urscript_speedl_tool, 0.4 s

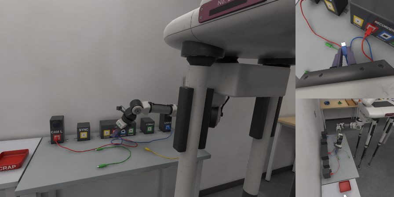R -168 391 892, -53 82 21, 38 1 92, 15. Base. Camera 468, 1 18 98, 100 -6 0

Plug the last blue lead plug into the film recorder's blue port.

speedl(in_tool([-0.018, 0.151, 0.009, -0.74, 0.02, 1.07]), a=5)
rq_move(255)
set_base([0.000, 0.000, 0.000])
